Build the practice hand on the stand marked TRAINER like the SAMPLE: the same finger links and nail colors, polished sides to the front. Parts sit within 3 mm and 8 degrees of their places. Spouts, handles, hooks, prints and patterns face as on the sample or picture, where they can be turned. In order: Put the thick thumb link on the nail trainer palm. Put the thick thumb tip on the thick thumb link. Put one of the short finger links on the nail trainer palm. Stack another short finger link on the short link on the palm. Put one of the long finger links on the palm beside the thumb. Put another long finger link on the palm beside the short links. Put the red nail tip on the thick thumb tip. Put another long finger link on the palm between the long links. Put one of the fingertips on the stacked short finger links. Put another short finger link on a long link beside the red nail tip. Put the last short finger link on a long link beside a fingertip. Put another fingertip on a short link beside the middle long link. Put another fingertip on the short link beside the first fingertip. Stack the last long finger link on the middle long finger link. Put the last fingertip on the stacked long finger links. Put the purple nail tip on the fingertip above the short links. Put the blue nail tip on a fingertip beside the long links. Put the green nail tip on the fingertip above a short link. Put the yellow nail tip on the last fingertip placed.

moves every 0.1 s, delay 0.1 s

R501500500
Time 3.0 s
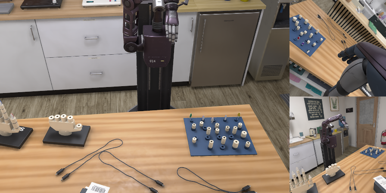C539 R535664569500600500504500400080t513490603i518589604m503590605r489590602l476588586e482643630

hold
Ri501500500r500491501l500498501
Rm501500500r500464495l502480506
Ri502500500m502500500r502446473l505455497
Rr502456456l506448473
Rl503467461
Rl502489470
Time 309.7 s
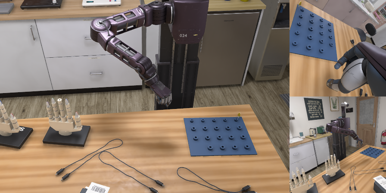C539 R524711495501600498588498453013t512521605i513558605m505536562r492534555l482533550e452646543

R560519517500482500500e544488455
R560518516500482500500e551486455
R560516514500483501500e553493460
R562517516501483500500
R562516515500483500500
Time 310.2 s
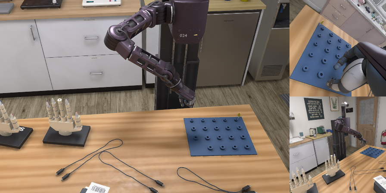C539 R552720502501600499598498480013t512521605i513558605m505536562r492534555l482533550e472645523

R561516515500482500500
R561516514500482500500
R562516514500482500500
R563515513500483500500e562520491
R562515513499483501500
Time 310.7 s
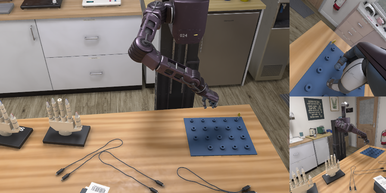C539 R580728509501600500600499508013t512521605i513558605m505536562r492534555l482533550e499653513

R561515512499483500500
R559515512500483500500
R556514511500484500500
R548511510499486500500e549531519
R539510508499489500500e541529521
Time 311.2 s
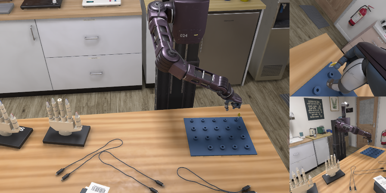C539 R608735514500600501594500535013t512521605i513558605m505536562r492534555l482533550e527666515

R525510506499493500500e530523517
R515510504499496500500e519515513
hold
R502503500
hold
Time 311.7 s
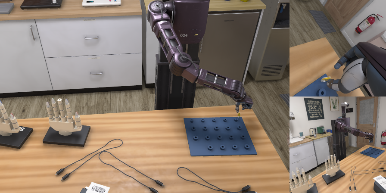C539 R620739516500600500589500546013t512521605i513558605m505536562r492534555l482533550e540676522

hold
R500500501
hold
hold
R499500501
R498500500
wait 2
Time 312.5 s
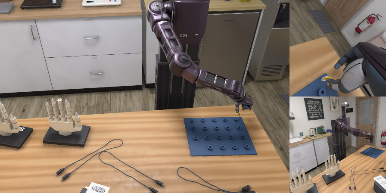C539 R620740516500600500589500545013t512521605i513558605m505536562r492534555l482533550e540676522

hold
R501508501t500505500i499495500
R502515501e506515510
R502519501t500505500i500494500
R501515501t500505500i501494500
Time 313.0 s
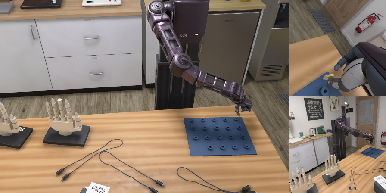C539 R620743516500600500589500546007t512525605i513554606m505536562r492534555l482533550e541678523

R500509500t500505500i501494500
Rt500505500i501494500
Rt500505500i500494500
R500500501t500505500i500494500
Rt500505500
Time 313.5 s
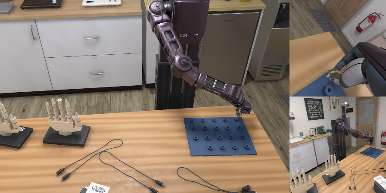C539 R620746516500600500589500546000t512532605i513546606m505536562r492534555l482533550e542681526

R500500501t501504498i501495498
Rt501507497i501492497m500500498r500500498l500500498
R500499501m500500497
R501492501t500508498r500500497
R499485500m500500497l501500498
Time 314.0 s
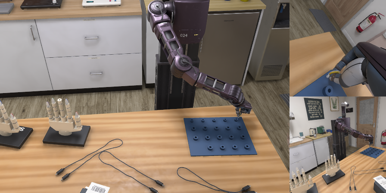C539 R620746516500600500589500546000t513532604i514545606m505537560r492534553l482533548e542681526

R491483498500503500500
R480486497501506500500t501507498m500500497r500500498l501500498
R465486494501511499500e452500486
R453484492501515499500e438500487
R445482490500517499500e430495489
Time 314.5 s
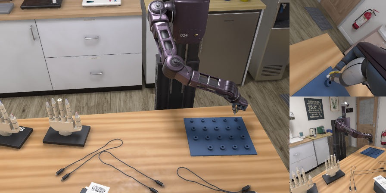C539 R612739514501600500593499537000t512533605i514545606m505537556r492534551l483533546e532679521

R441482489500518499500e430489493
R441482489500518499500e432487498
R441482489501519499500e435487504
R441482490501519499500
R441481489501519499500
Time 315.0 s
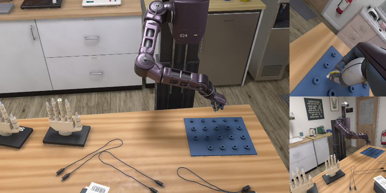C539 R584731508503600500600497508000t512533605i514545606m505537556r492534551l483533546e500675518

R441482489500518500500
R442482488500518500500
R442482488500518500500
R442481488500518500500
R442481487500518500500
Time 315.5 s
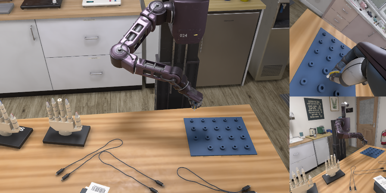C539 R556722503504600499598496478000t512533605i514545606m505537556r492534551l483533546e473668528

R442480487500518500500
R443480486500517500500e463477532
R442479486500517500500
R443478485500517501500
R444478485501516501500
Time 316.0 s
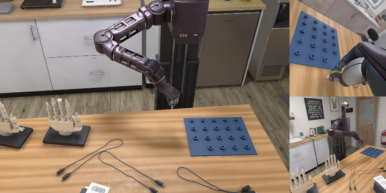C539 R529713496504600498587495452000t512533605i514545606m505537556r492534551l483533546e454659542

R445477484501516501500
R445477484501515501500
R444476485501516502500
R443477486501516502500
R442478488501516502500
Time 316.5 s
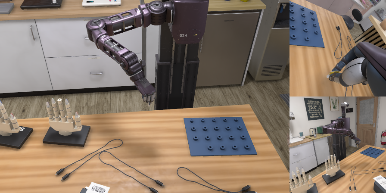C539 R502702488502600498572498431000t512533605i514545606m505537556r492534551l483533546e445651556

R442480490501516502500
R441482493501517501500
R440483495501519501500t502508497i501493498r500501499l500501499
R439486497501519501500
R439487498500520501500
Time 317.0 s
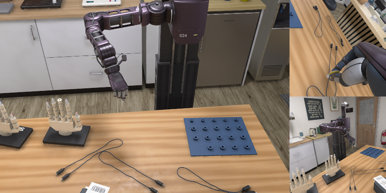C539 R474693485500600500550500414000t513533605i514545606m505537556r492534550l482534545e441647566

R439488499500520501500
R438488500500520501500
R438489501500520501500
R438491501500520501500
R439491502500521501500
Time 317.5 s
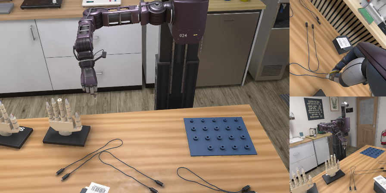C539 R444688484500600501520501402000t513533604i514545606m505537556r492535550l482534545e439645572

R439491502500521501500
R442492502500520500500
R447494502499518500500
R456496502499515501500
R464497502500513501500
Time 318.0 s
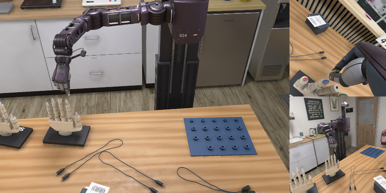C539 R417685485501600500489500401000t513533604i514545606m505537556r492535550l482534545e439644572

R477501501500508501500
R487505501500505501500
R496505500t500506498
hold
hold
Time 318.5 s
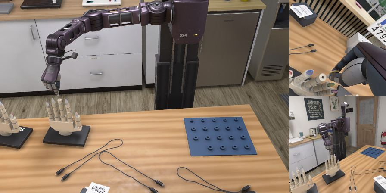C539 R408686485500600500479500402000t513533604i514545606m505537556r492535550l482534545e440645569

hold
hold
hold
R503499500
hold
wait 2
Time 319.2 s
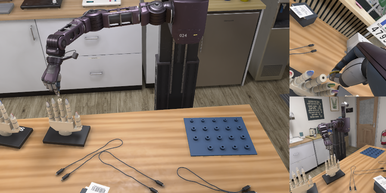C539 R408686485500600500479500402000t513533604i514545606m505537556r492535550l482534545e440645569

R502500501498500501500
R502502501496499502500
R502504502495499502500
R502505502495499502500
R502504501494499503500
R503505501494499503500
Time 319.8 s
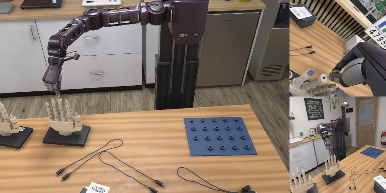C539 R408687485497600495480494402000t513533604i514545606m505537556r492535550l482534545e439645572

R502505501
R502506501497499501500
R502505501
R502505501
R502504500
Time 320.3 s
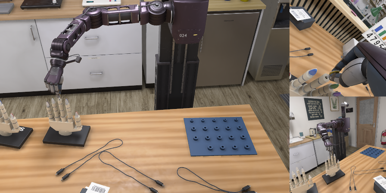C539 R409690485494599488482487403000t513533604i514545606m505537556r492535550l482534545e438644575

R501503500
R501502500
hold
hold
hold
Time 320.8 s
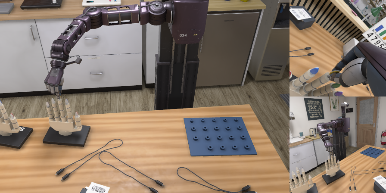C539 R409692486495599488482487403000t513533604i514545606m505537556r492535550l482534545e438644575

R502502501499497502500
R503505501497495503500
R502506502497494504500
R502506502497495503500
R501504502498496502500
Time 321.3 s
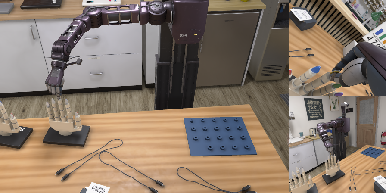C539 R409693486492599485487484402000t512533604i514545606m505537556r492535550l482534545e438644576

hold
hold
hold
R501501498
hold
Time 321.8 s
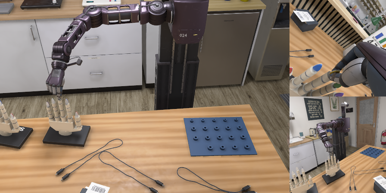C539 R409694486491598483490482402000t512533604i514545606m505537556r492535550l482534545e438644577

R502501497
hold
hold
R501501500
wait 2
Rt501503499i501496499
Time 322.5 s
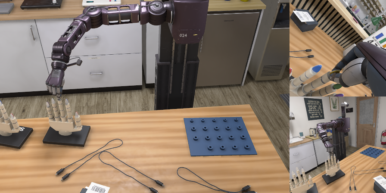C539 R409694486491598483490482402000t512533604i514546606m505537556r492535550l482534545e438644577

R501500500t499500500i500499500
Rt500498500i500502500
R501498500t500496500i499504500
R502491500t500489500i499512499m500500502r500500501l500500501
R502481500t501475499i499526498m500500504r500500502l500499503
R505469503t501472499i500530497m500500505
R509463508t500480500i500521499m500499503r500500502l500499503
